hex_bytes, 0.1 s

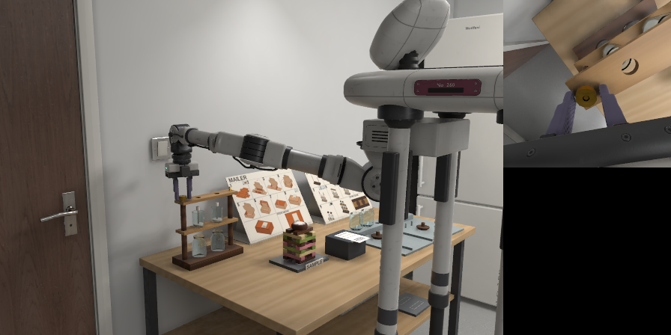R -247 376 1607, 0 100 1, 91 -1 42, 34. Base. Camera 1419, 0 17 99, 100 1 0

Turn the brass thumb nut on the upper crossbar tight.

800800800800800800FD5800800800
